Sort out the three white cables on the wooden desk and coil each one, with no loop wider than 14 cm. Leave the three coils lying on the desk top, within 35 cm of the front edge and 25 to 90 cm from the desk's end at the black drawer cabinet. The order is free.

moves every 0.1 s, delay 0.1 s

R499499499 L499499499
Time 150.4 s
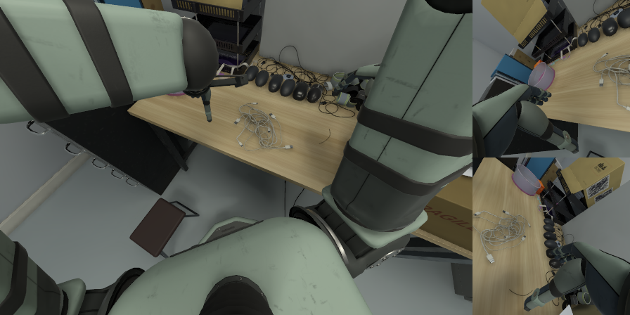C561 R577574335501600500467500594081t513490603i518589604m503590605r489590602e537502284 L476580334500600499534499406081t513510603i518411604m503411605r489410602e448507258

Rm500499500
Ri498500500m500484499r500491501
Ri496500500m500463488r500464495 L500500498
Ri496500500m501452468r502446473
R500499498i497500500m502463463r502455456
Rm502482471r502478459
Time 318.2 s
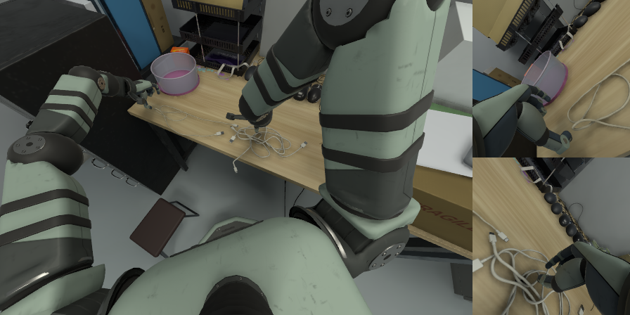C561 R521618349501600500540500591007t513525605i513553606m505537563r492534555e528511295 L414618382504599514472514405044t512499600i513422600m505464562r492466556e412564285

hold
hold
hold
hold
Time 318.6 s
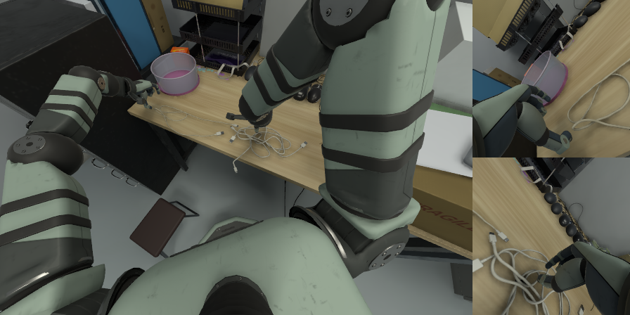C561 R521618349501600500540500591007t513525605i513553606m505537563r492534555e528511295 L414618382504599514472514405044t512499600i513422600m505464562r492466556e412564285

hold
Rt500499500i500502500
Rt499492502i499511502
Rt499479501i499523501
Rt500470500i499531499
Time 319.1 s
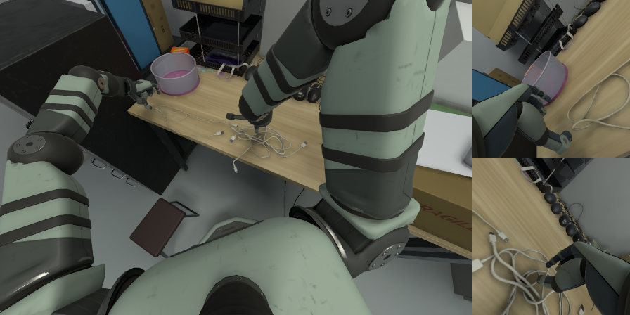C561 R521618349501600500540500591014t512522606i512559607m505537563r492534555e528511295 L414618382504599514472514405044t512499600i513422600m505464562r492466556e412564285

Rt501471497i501526496
hold
Ri501506498
hold
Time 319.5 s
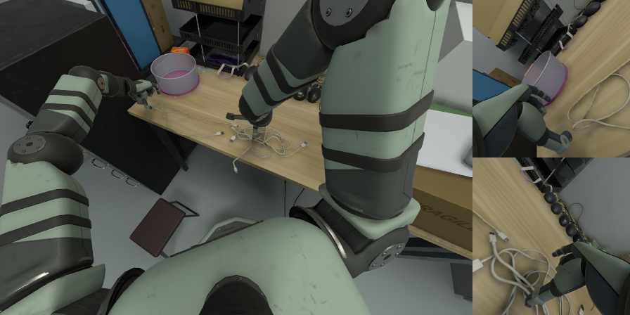C561 R521618349501600500540500591060t513491604i513588604m505537563r492534555e528511295 L414618382504599514472514405044t512499600i513422600m505464562r492466556e412564285

hold
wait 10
R489499505t500506501i500494501 L510498493500498500500t500499498i500502498
R478500511t500509500i500489497 L519495487500497500500t500495494i500505494
R475500513500499500500t500511496i500486493 L521493484500496500500t500492491i500508491
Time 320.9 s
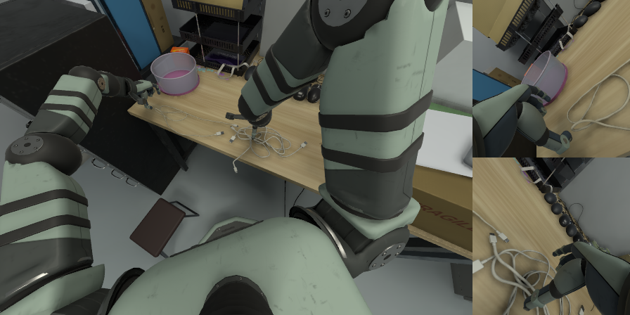C561 R519618350500600500540500591059t513490603i513588604m505537563r492534555e526511295 L415617381504599513473514405043t512499600i513423600m505464562r492466556e410564283

R476501512500498501500t500512490i500488488 L522493484500496500500t501490492i501510493
R478501511500497501500t499511488i500490490 L523494484500496500500t501489495i501510496
R480502511500496500500t500511490i501490494 L522496486499497500500t501495498i501504499
R480502511501495500500t500510494i501490498 L521498487499497500500t500495500i500504500
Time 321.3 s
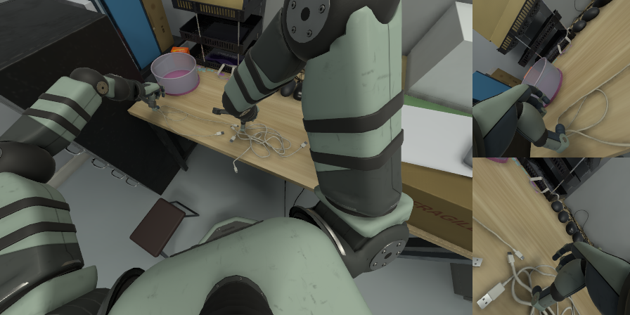C561 R509619355500600499538500592035t513506596i513570594m505537563r492534555e521515297 L425615375503599514479514403027t513488591i513434591m505464562r492466556e402562278

R480502510500496500500t501510498i501495500 L520500487499496500500t500497500i500503500
R480502510500496500500t501506499i501495500 L520500487498496500500
R481502509500496500500i500496500 L520501488498496500500i500502500
R484504508500497501500 L521501489499496500500t500501500
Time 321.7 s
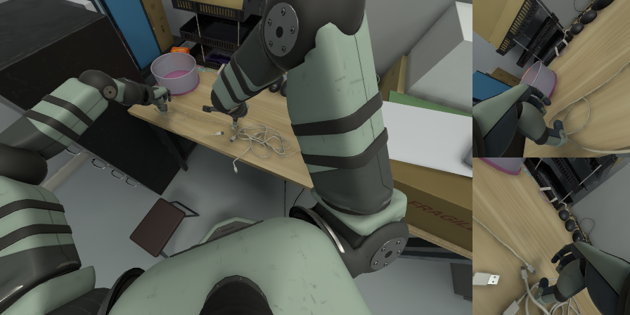C561 R499620361501600500531500595019t514517591i514561592m505537563r492534555e516520299 L434615369502599512485512402020t513483590i514438591m505464562r492466556e401561277

R487505507501498501500 L519501489499496500500t500499499i500504499m500500499r500500499
R489505505t500502500i500499500 L512500493t501500500i500501500m500499500r500499500
R490505504500499500500t500503500 L505499497t500498500i500502500m500499500r500500499
R490506504500499500500t500501500i501496499m500500499 Lt501500501i500498501m500500501r500500501
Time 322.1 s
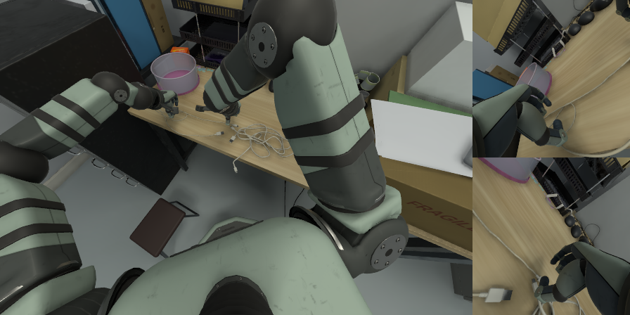C561 R493622364500600500529500596016t514519590i514558592m505537563r492534555e513523301 L440616366502599511489511401018t514482590i514441591m505463562r492466555e402561278

R491506504500499500500i500499500e498511509
R495503502t500501500i500499500
Ri500502500
Rm500500501 Lr500500499
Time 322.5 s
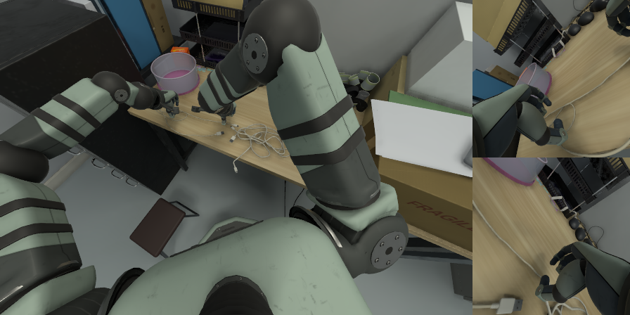C561 R490624365500600500528500596014t514520590i514556591m505537562r492534555e513526303 L440616366502599511489511401019t514482591i514439592m505463563r492466556e402561278

Ri500501500
R501501499
R503509499
R505518498
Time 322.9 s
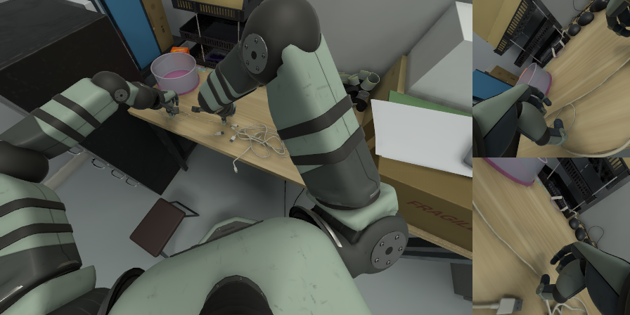C561 R490626365500600500528500596014t514521590i514558591m505537563r492534555e512527303 L440615366502599511489511401019t514482591i514439592m505463563r492466555e402561278

R504519498
R503515500
R503509505501499500500
R504504509500498500500
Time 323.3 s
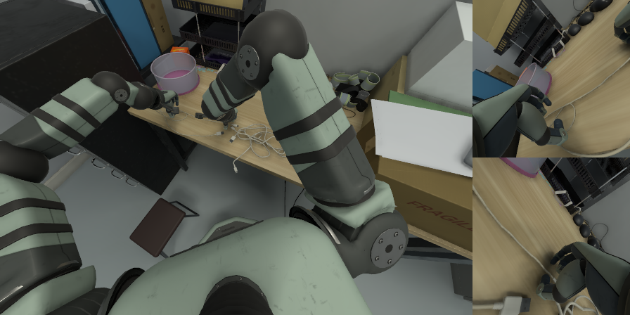C561 R492632365500600500528500596014t514521590i514558591m505537563r492534555e511530306 L440615366502599511489511401019t514482591i514439592m505463563r492466555e402561278

R505501512500497500500
R505501513500497501500
R504500508500498501500i499502501
R503499502500498500500
